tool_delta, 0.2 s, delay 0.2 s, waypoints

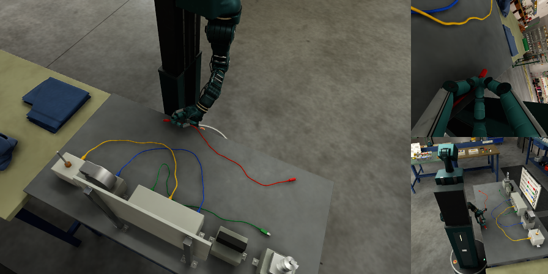R -109 998 757, -85 53 6, -20 -43 88, 0, tips 0 -8 152, 3 2 152, -8 4 151. Base. Camera 1032, 4 83 55, 100 -5 0

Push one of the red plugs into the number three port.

R521456475520513488505t500514492i483490487m517490488 B500500500
